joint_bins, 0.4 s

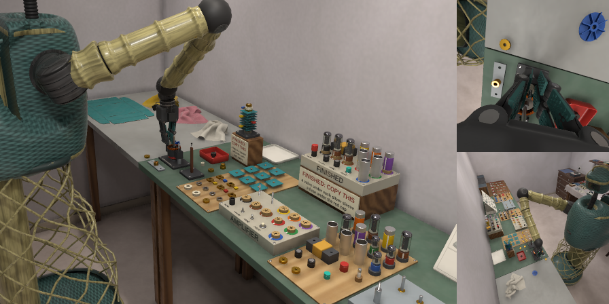R joints 116 20 45 126 92 48 5, 533 -14 88, 0 0 -100, 100 -1 0, 13. Torso joints 697. Base. Camera -321 -1737 819, 52 77 -38, 83 -55 2

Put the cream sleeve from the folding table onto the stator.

128 128 128 128 128 128 128 59 128 128 128 128
